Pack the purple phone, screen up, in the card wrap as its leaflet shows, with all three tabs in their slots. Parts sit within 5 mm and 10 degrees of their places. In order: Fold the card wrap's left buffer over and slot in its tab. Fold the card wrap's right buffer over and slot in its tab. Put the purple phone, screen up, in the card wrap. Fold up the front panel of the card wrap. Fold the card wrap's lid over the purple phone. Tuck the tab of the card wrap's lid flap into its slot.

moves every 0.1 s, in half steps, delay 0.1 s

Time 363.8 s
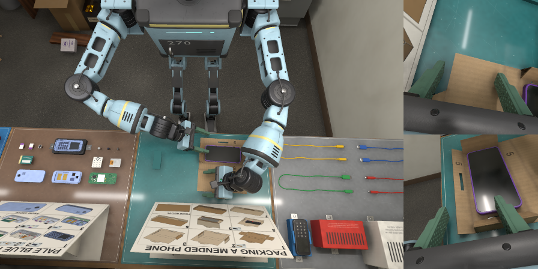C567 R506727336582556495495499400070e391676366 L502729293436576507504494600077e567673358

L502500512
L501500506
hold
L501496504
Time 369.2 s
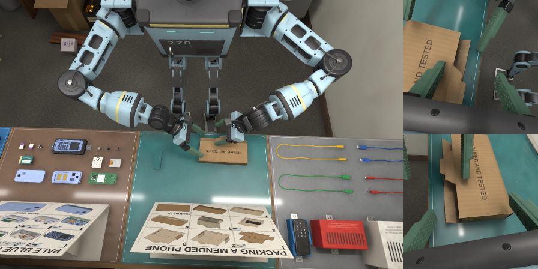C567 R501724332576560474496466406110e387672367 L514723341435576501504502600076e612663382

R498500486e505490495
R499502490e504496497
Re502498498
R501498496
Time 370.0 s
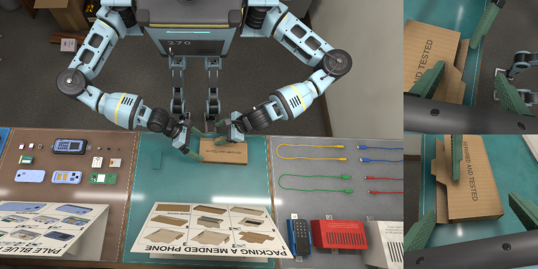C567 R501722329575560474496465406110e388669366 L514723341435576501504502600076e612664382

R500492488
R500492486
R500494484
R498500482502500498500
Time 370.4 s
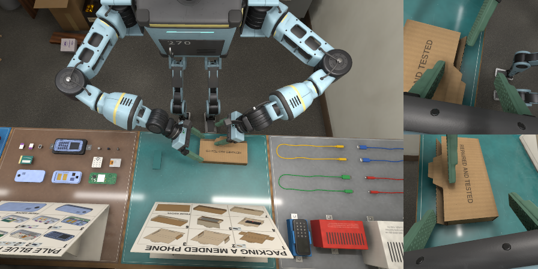C567 R501721327576561475496466406110e389667365 L514723341435576501504502600076e612664382

R496512483513500496500
R492524485523500493500e504510501
R490526487527500491500e497542510
R487528490528500489500
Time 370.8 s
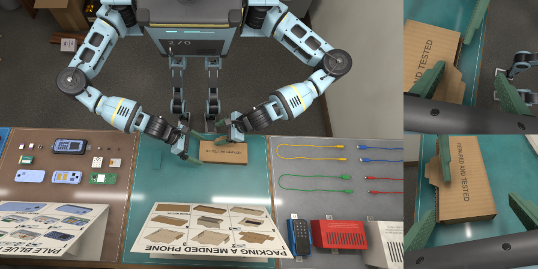C567 R500724326579560485496482402110e389670366 L514723341435576501504502600076e612664382

R487530492528500489500
R489526493526500489492
R490518497517500494500
R492510499504502499489
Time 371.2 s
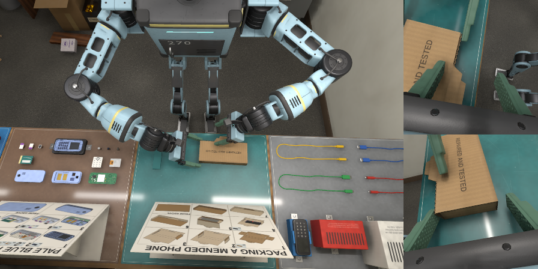C567 R498728326583556497496500400102e389680368 L514723341435576501504502600076e612664382

R496504503 L500504500
R497504506 L500500502
R499502504 L500498502
hold
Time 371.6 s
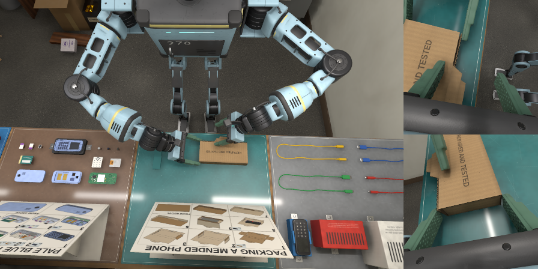C567 R498729327583556496495500400092e388680369 L514722341436577502504501600076e612663382

hold
R500500500500500500490
R500500500500500500490
R500500502502500500490
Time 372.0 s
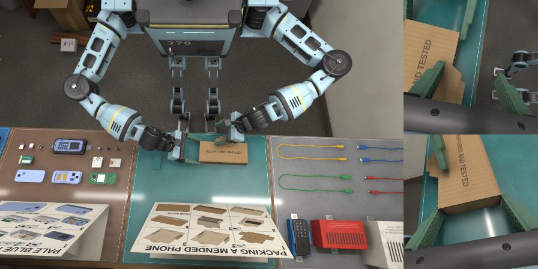C567 R498729327583556496495500400085e388680369 L514722341436577503504500600076e612663382

R502502502502500500490
R502502500500500500490
R502500500500498500490
L500502500500498500494
L502500496
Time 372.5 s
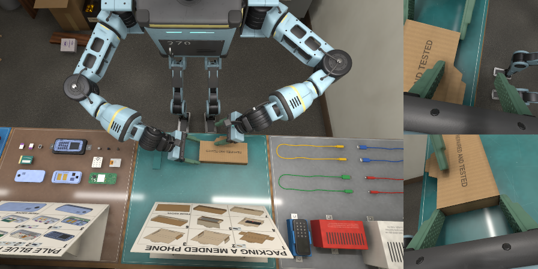C567 R498729327583556496495500400084e388680369 L514722341436577503504500600076e612663382

R500500502500500500500 L509496493502500502480
L527496481505500509500
L538498473508500513494
L527502477507500511500
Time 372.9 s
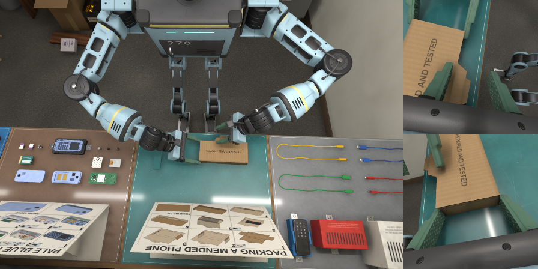C567 R498729327583556496495500400084e388680369 L518722338433574504504498600050e613665384

L509506489505500507500
hold
hold
hold
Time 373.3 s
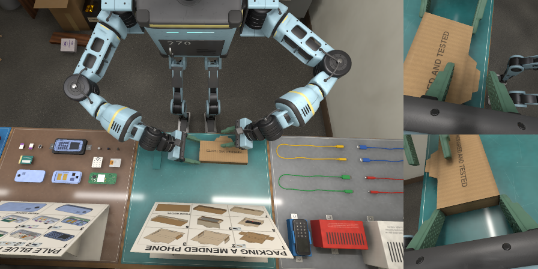C567 R498729327583556496495500400084e388680369 L520722336429570506504495600050e614667384

L499500496506500499494
L499498494512498500490
L501498494
L501500494500500500500
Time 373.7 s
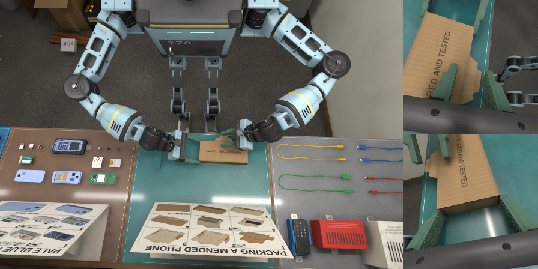C567 R498729327583556496495500400084e388680369 L520722335429570509503490599040e612667383

L501502496484500500500
L500506498470500500500
L500508500464500501500
L500508502464500501500e521494525
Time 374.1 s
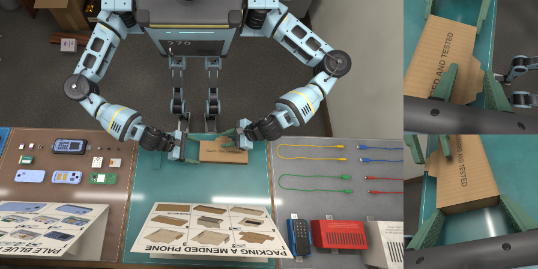C567 R498729327583556496495500400084e388680369 L520722334429571499504505600040e615667387

L500508500464498501500e517496522
L500508498462498501500e515502522
L501510496462500501500e514504520
L499508492464500501500e510504515
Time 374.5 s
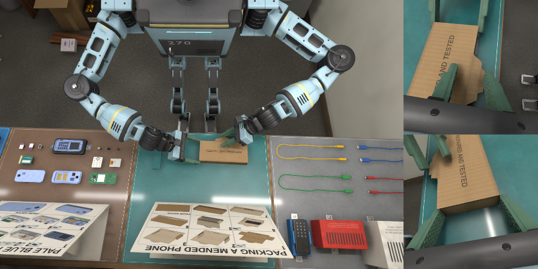C567 R498729327583556496495500400084e388680369 L520724334429567478503534594040e619667391

L499504490469500502500
L500500488475500503500
L500498486484500502500
L500496488490500501500
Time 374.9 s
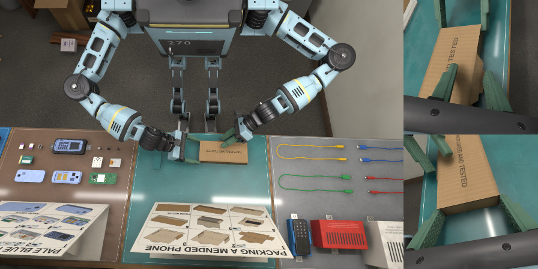C567 R498729327583556496495500400084e388680369 L520724333428560465503553585040e620668394

L499498490
L501500494502498498504
L499502504508498499500
L500506512512500500504
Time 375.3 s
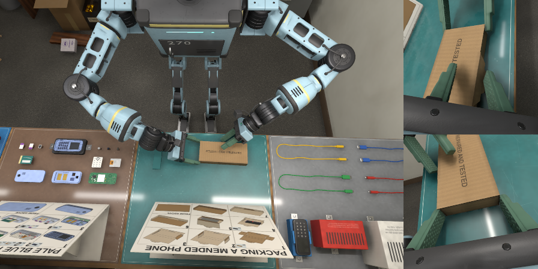C567 R498729327583556495494500400084e388680369 L520724331428560464503554584044e620668393

L500508514518500498500
L500506514522500499500
L501504510516500500500
hold
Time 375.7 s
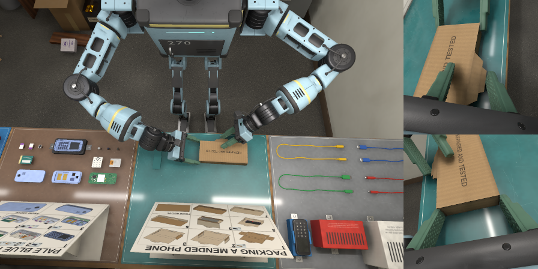C567 R498729327583556496495500400084e388680369 L520725334428564473503542591049e619667392

hold
L499500492492502499500
L500498486482502500500e500494498
L498494484484500502500e500496498
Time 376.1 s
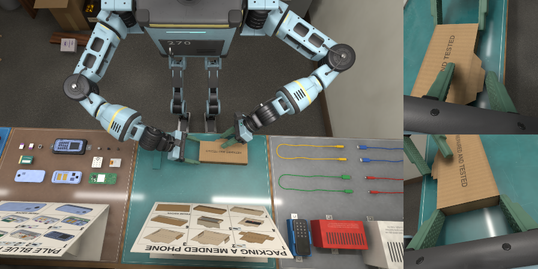C567 R498729327583556496495500400084e388680369 L520725333428563471503545589049e619667392

L501494480488500500500
L500498482492500499500
L500500484494498499494
L501502492496498501500
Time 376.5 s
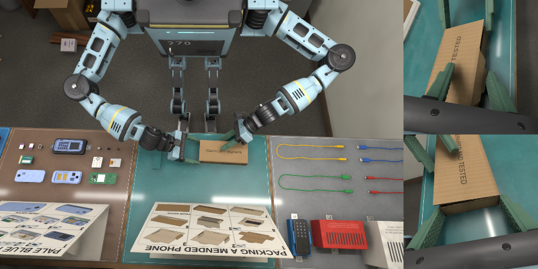C567 R498729327583556496495500400084e388680369 L520724330428560466504553585049e619667392

L502506500496500499492
L502508502496500499500
L501510504498500500500
L502510502
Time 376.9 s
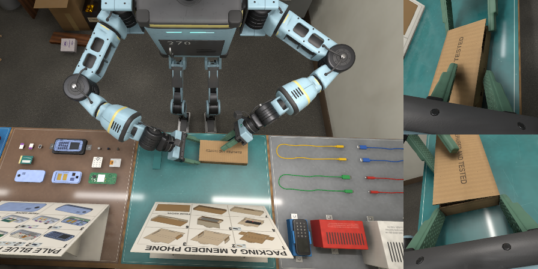C567 R498729327583556496494500400084e388680369 L520724330427558463503557582041e620668393

L502512500
L502512500504498499507
hold
hold
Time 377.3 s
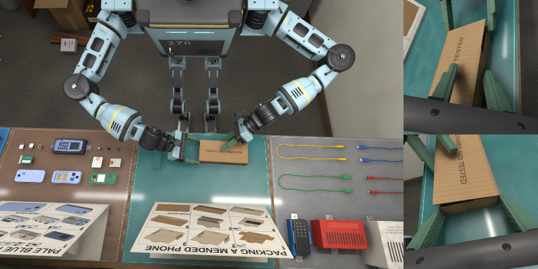C567 R498729327583556496494500400084e388680369 L520724330427557462503558582040e620668393

hold
hold
L502508500504500499515
L500506498504500499505
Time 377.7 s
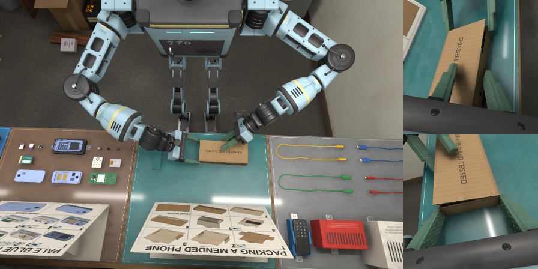C567 R498729327583556496494500400084e388680369 L520725330427558463503557582055e620668393

hold
hold
L500506502502500498497
hold
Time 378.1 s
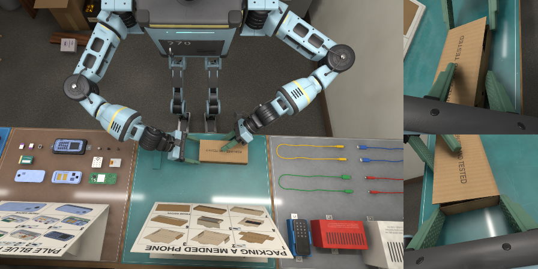C567 R498729327583556496495500400084e388680369 L520724329428558463503557582045e619668392

hold
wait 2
L500504502502500500505
L499504504
L500502502
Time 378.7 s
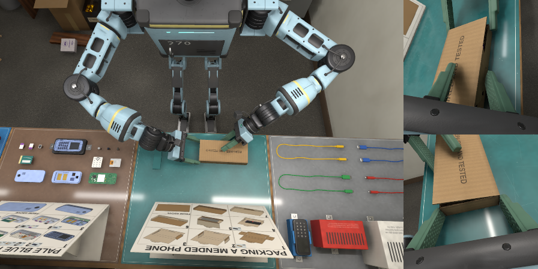C567 R498729327583556496495500400084e388680369 L520724330428558463503557582050e620668393

L500502502502500498497
hold
L500502500500500500508
L500504502502500500500
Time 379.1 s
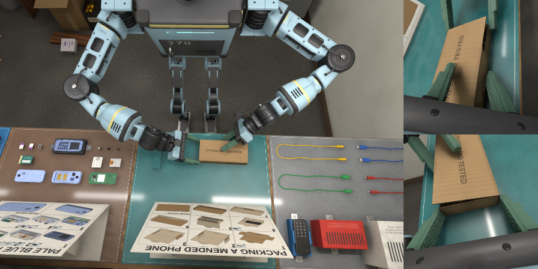C567 R498729327583556496495500400084e388680369 L520724330428558463503557582048e619668392

hold
L500502498
L501502496
hold
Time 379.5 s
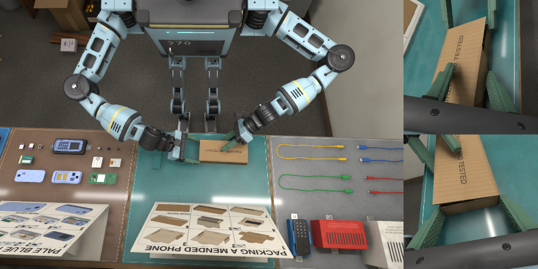C567 R498729327583556496495500400084e388680369 L520724330428558463503556583049e619668392

L501504496
hold
hold
L500504498500498500494
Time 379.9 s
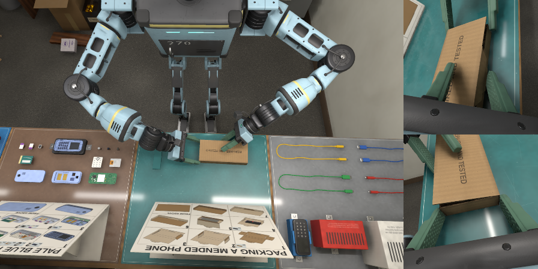C567 R498729327583556496495500400084e388680369 L520724330428558463503556583049e619668392

L500506500502498500490
L500508502502500498500
L499508504
hold
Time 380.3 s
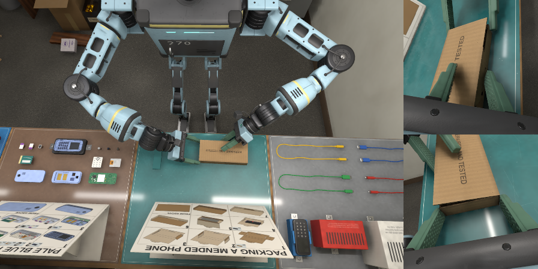C567 R498729327583556496495500400084e388680369 L520724330428558462503558582044e620668393

hold
L500508502506500501507
hold
hold
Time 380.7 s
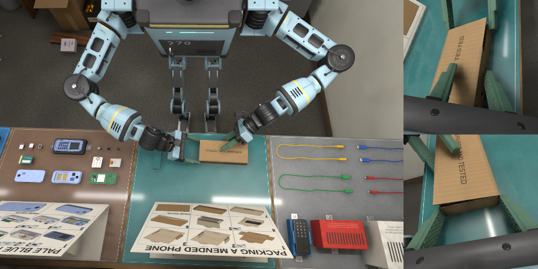C567 R498729327583556496495500400084e388680369 L520724330427557462503558582043e620668393

hold
hold
L501510504
hold
L501512504
L501514504
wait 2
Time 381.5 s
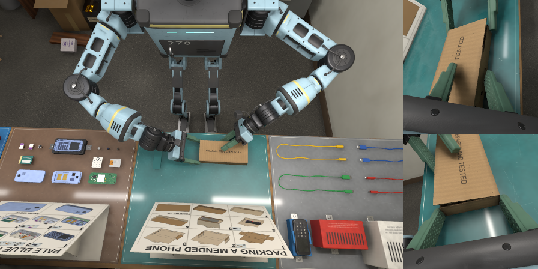C567 R498729327583556496495500400084e388680369 L520724330427557462503558582044e620668393

hold
L499514504504500497490
hold
hold
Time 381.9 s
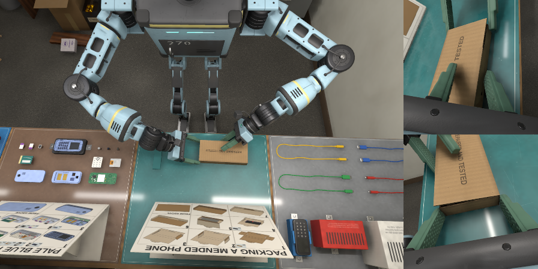C567 R498729327583556496495500400084e388680369 L520724330427557462503559581041e620669393

L500514500508498499495
hold
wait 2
L502512502
L501514504508498497490
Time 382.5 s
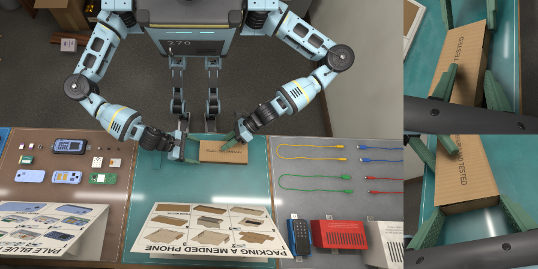C567 R498729327583556496495500400084e388680369 L520724330427557462503559581040e620669393

hold
hold
hold
hold
hold
